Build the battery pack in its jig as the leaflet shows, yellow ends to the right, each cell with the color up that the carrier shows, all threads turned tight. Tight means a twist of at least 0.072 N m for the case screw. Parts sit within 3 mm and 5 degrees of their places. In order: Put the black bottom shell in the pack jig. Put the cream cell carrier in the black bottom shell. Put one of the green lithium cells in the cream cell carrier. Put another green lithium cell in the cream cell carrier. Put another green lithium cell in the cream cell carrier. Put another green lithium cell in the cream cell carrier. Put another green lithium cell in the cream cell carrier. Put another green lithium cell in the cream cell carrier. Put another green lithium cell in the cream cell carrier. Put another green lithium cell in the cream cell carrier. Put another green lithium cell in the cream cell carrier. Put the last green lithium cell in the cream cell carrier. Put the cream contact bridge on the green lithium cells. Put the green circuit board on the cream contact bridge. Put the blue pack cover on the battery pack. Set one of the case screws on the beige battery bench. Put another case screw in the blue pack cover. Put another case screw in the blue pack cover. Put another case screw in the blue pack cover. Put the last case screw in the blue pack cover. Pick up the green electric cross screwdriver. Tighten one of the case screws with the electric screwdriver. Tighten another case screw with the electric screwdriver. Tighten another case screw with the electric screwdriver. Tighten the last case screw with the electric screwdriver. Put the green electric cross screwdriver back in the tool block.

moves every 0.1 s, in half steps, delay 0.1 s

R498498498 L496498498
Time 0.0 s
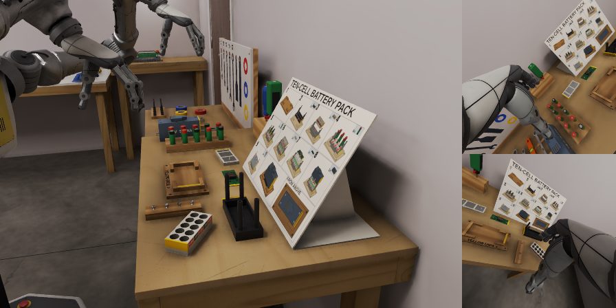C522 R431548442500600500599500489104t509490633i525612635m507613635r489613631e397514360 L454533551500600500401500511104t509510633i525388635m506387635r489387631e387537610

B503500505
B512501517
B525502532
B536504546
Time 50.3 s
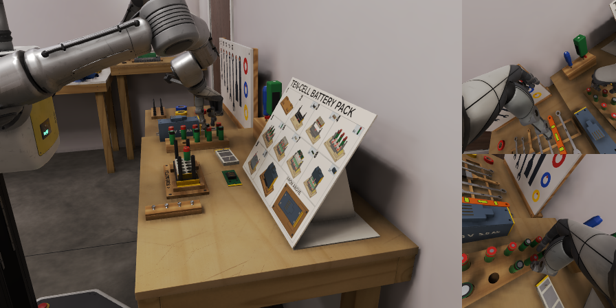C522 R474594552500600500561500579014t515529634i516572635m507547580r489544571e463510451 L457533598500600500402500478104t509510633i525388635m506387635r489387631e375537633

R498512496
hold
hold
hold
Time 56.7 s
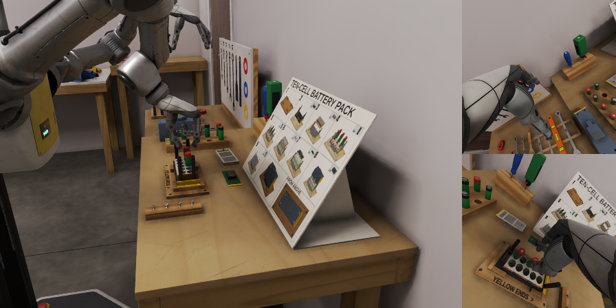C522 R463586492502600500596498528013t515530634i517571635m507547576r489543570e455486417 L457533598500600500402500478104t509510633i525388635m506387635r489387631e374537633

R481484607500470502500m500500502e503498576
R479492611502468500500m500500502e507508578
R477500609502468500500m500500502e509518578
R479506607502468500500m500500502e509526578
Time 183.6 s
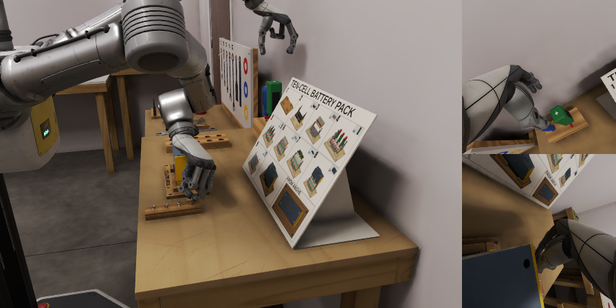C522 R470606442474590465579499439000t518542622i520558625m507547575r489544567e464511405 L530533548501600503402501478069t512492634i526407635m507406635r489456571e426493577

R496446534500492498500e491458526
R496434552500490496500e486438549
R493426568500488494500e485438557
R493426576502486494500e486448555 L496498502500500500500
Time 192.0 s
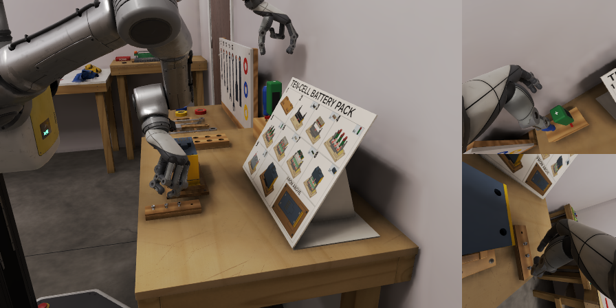C522 R456602438474590465580500439005t517535622i518566624m507546580r489544571e461501408 L530533548501600503402501478069t512492634i526407635m507406635r489456571e426493577

R496528500
R498524502
R498516502
R498508500
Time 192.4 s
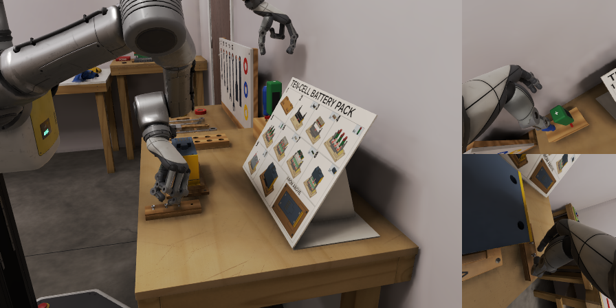C522 R456607438474590465579500439005t517535622i518566624m507546580r489544571e463505410 L530533548500600503402501478069t512492634i526407635m507406635r489456571e426493577

R498504500
hold
hold
hold
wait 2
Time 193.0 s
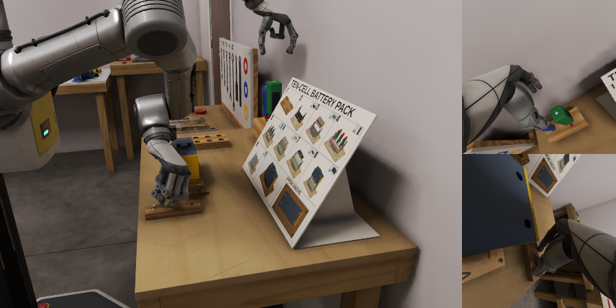C522 R456608438474590465580500439005t517535622i518566624m507546580r489544571e463505410 L530533548501600503402501478069t512492634i526407635m507406635r489456571e426493577

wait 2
Rt500502500i500496499
Rt501504501i501494500
hold
Rt501505500i501495500
Rt501506500i501494500
Rt501506500
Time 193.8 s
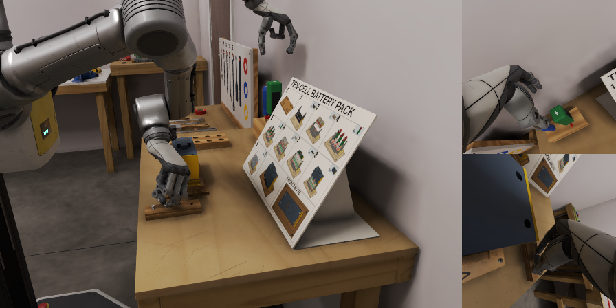C522 R456608438474590465580500439000t518540623i519561624m507546580r489544571e463505410 L530533548501600503402501478069t512492634i526407635m507406635r489456571e426493577

Rt500502499i500498498
R496498500t500502498i500498497m500501498r500500498
Rm500500497r500500497
R498496500i500498499m500500497r500500497
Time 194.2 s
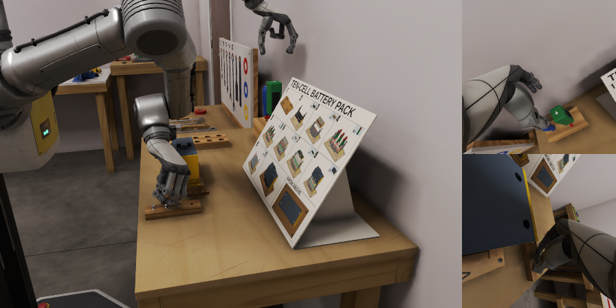C522 R456608439474590465580500439000t518541623i519559624m507547579r489544571e463505410 L530533548501600503402501478069t512492634i526407635m507406635r489456571e426493577

Rm500500497r500500497
R498494500
R498492500
R498492500
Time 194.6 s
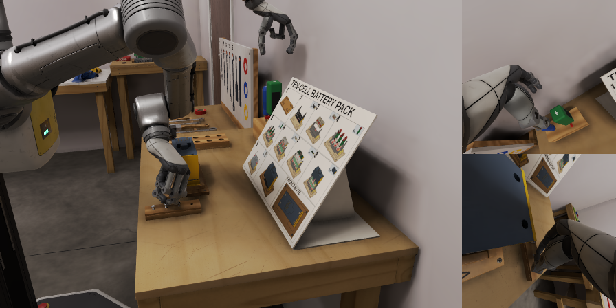C522 R456607438474590465579500439000t518541622i519559623m507547575r489544567e463505410 L530533548501600503402501478069t512492634i526407635m507406635r489456571e426493577

R498488502
R500480506500498500500
R503468514500494498500
R509456530500486494500
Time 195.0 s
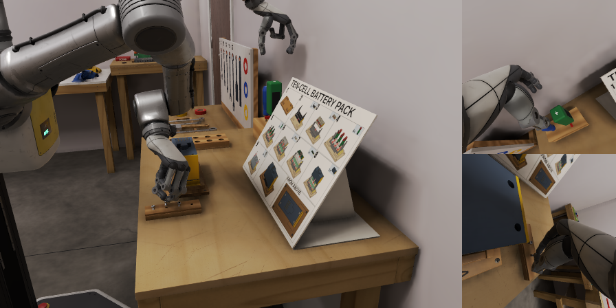C522 R456604439474590465580500440000t518541622i519559623m507547575r489544567e462502410 L530533548501600503402501478069t512492634i526407635m507406635r489456571e426493577

R514446547502480490500
R519438561502474490500
R523436567503470488500
R523438567505470488500e479452533
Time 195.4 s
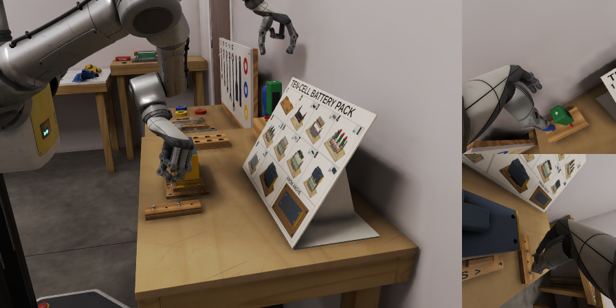C522 R459594448484592463587496451000t518541622i519559623m507547575r489544567e460495414 L530533548501600503402501478069t512492634i526407635m507406635r489456571e426493577

R521444561504472490500
R516452549504478492500
R511468533504484494500
R503486514502492496500
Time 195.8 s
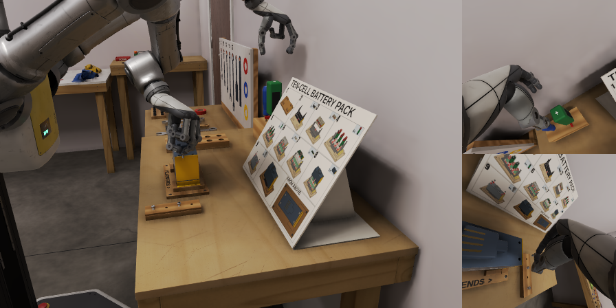C522 R465583461497593464594491469000t518541622i519559623m507547575r489544567e455487419 L530533548501600503402501478069t512492634i526407635m507406635r489456571e426493577

R500496502
hold
hold
hold
R509504526498500498500
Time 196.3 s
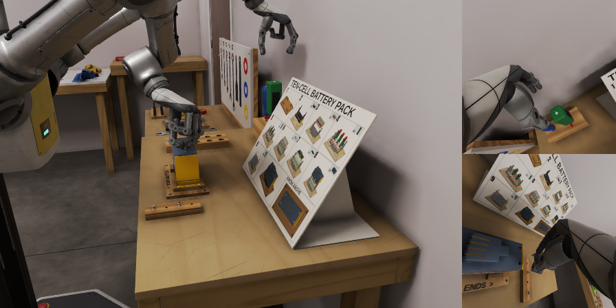C522 R466581463500593465595489472000t518541622i519559623m507547575r489544567e455485420 L530533548501600503402501478069t512492634i526407635m507406635r489456571e426493577

R520510549496500496500
R518508541
hold
hold
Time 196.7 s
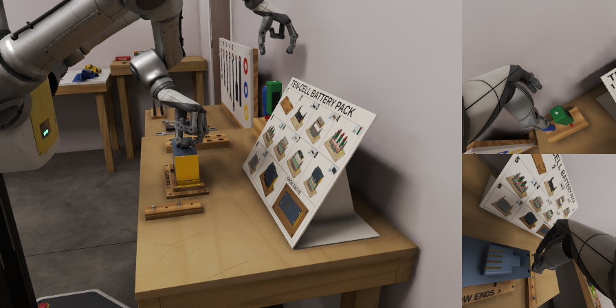C522 R469583469501593463595487472000t518541622i519559623m507547575r489544567e456487427 L530533548501600503402501478069t512492634i526407635m507406635r489456571e426493577

R496498496502498498500
hold
hold
hold
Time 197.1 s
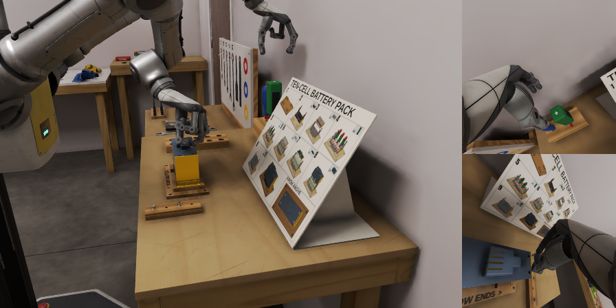C522 R469583469502593463595487473000t518541622i519559623m507547575r489544567e456487427 L530533548501600503402501478069t512492634i526407635m507406635r489456571e426493577

hold
R496506500
R496512502
R498512500
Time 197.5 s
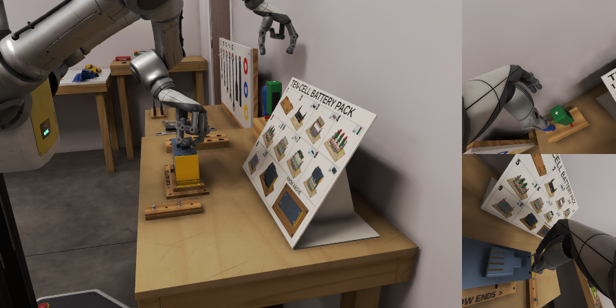C522 R469583469502593463595487473000t518541622i519559623m507547575r489544567e456488427 L530533548501600503402501478069t512492634i526407635m507406635r489456571e426493577

R500508496
R500504496
R498502498
hold
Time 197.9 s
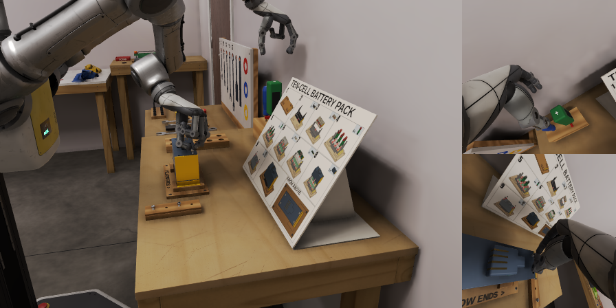C522 R469585469502593463595487473000t518541622i519559623m507547575r489544567e457489428 L530533548501600503402501478069t512492634i526407635m507406635r489456571e426493577

hold
hold
R498500500
R498502500t499502499m500500499r500501499
R498504500t499502499
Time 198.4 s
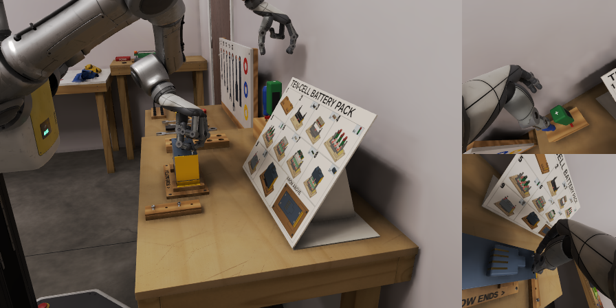C522 R469586469502593463595487473000t518541622i519559623m507547575r489544567e457489428 L530533548501600503402501478069t512492634i526407635m507406635r489456571e426493577

Rt499502499
hold
R498500500
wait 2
Ri500498499
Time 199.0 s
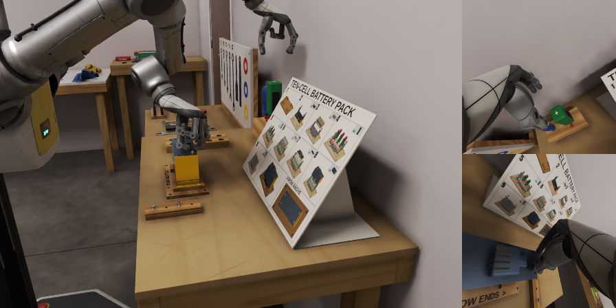C522 R469587470502593463595487473000t518541622i519560624m507547574r489545566e458490429 L530533548501600503402501478069t512492634i526407635m507406635r489456571e426493577

Rt500501500i500499500
Rt500499500i500501500
hold
Rt500498500i500502500
Rt499496500i499504500m500500502r500500502
Rt499495500i499506500r500499503
Rm500500502r500499504
Rm500500502r500499503
Rm500500502r500500502
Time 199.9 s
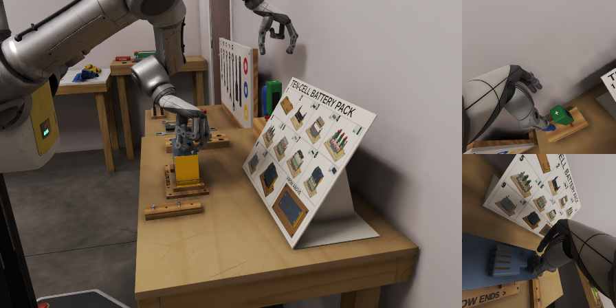C522 R469587470502593463595487473004t517536622i518566624m507547577r489543570e458490429 L530533548501600503402501478069t512492634i526407635m507406635r489456571e426493577

R496496498m500500502
R496482496500502500500m500500502r500500501
R496470490500504502500m500500502
R493480472498510504500
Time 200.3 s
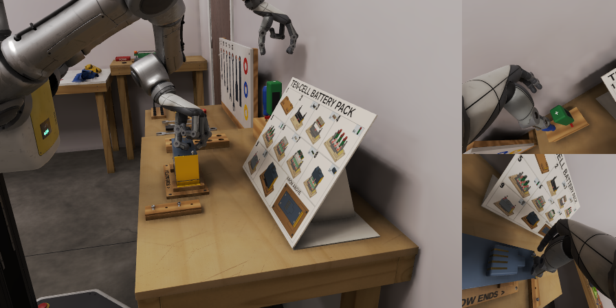C522 R469584469501593463595487472005t517536622i518566624m507547579r489543571e457488427 L530533548501600503402501478069t512492634i526407635m507406635r489456571e426493577

R490504450498520508500
R487530427497528512500
R486546411497532514500e512534448
R484556407497534514500
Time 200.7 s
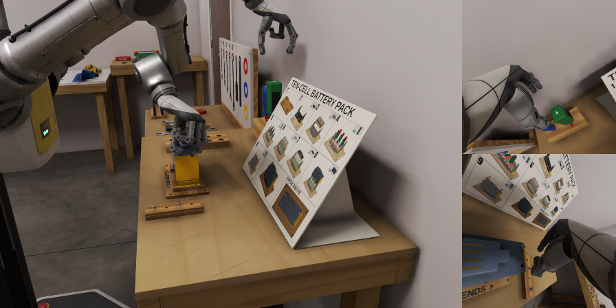C522 R466587458490592462590493458005t517536622i518566624m507547580r489543571e458490420 L530533548501600503402501478069t512492634i526407635m507406635r489456571e426493577

R484558413497532514500
R487558435498524510500
R490552458498516506500
R495530482
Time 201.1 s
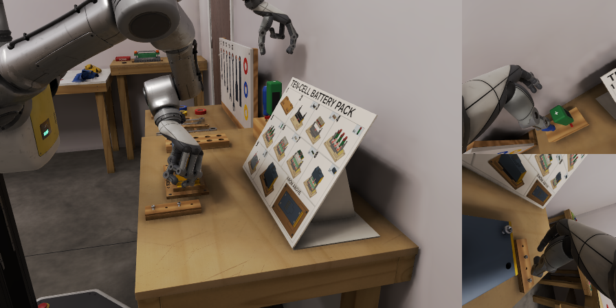C522 R463599442475590465581499441005t517536622i518566624m507547580r489543571e460498409 L530533547501600503402501478069t512492634i526407635m507406635r489456571e426493577

R496510496500502502500
hold
hold
R498512500
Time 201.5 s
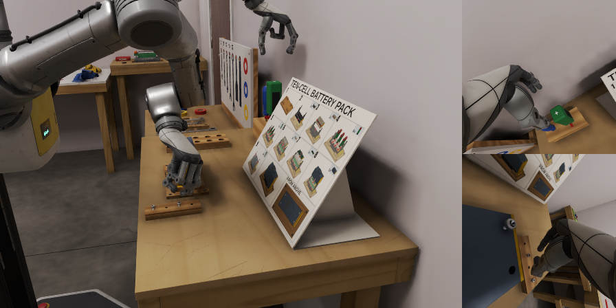C522 R463602440473590465579500439005t517536622i518566624m507547580r489543571e461502408 L530533548501600503402501478069t512492634i526407635m507406635r489456571e426493577

R498526500
R498528500
R498520502
R498510502
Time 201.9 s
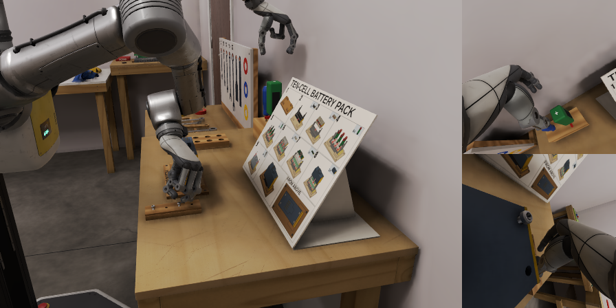C522 R463607440473590465579500439005t517536622i518566624m507547580r489543571e463505410 L530533548500600503402501478069t512492634i526407635m507406635r489456571e426493577

R496504500
hold
R498500500
hold
hold
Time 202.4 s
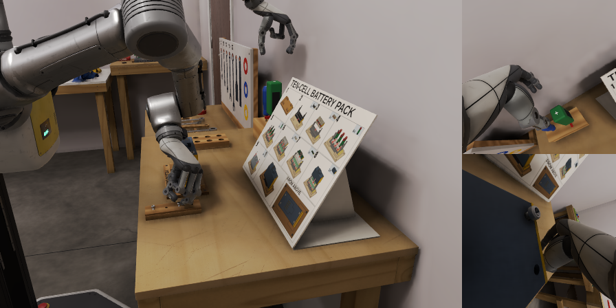C522 R463608440473590465579500439005t517536622i518566624m507547580r489543571e463506410 L530533548501600503402501478069t512492634i526407635m507406635r489456571e426493577

Rt500501501i500498500
Rt501504501i501495500
hold
Rt501505500i501495500
Rt501506500i500495500
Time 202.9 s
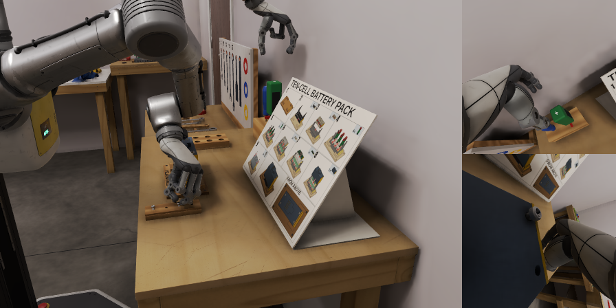C522 R463608441473590465579500439000t518539623i519563624m507547580r489543571e463506410 L530533548501600503402501478069t512492634i526407635m507406635r489456571e426493577

Rt501506500i500495500
Rt500501499i500499499
Rt500502499i501497498m500500499r500500499
R498498500t500502498m500500497r500500497
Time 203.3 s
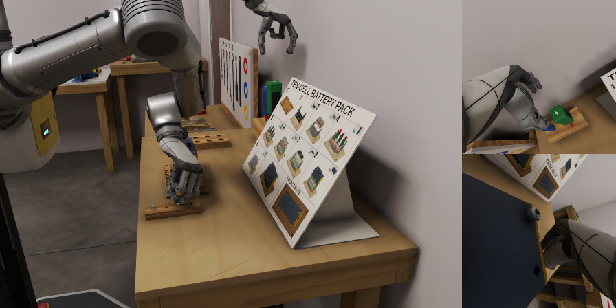C522 R463608441473590465579500439000t518542623i519560625m507547580r489543571e463506410 L530533548501600503402501478069t512492634i526407635m507406635r489456571e426493577

R498496500t500504499i500496499
Ri500497499m500500497r500500497
R498494500
R498494500
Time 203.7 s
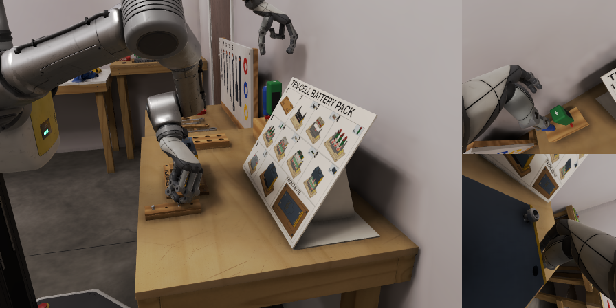C522 R463608441473590465579500439000t518542623i519559624m507547577r489543568e463505410 L530533548501600503402501478069t512492634i526407635m507406635r489456571e426493577

R498492500
R498488500
R498478502
R498466508500496498500
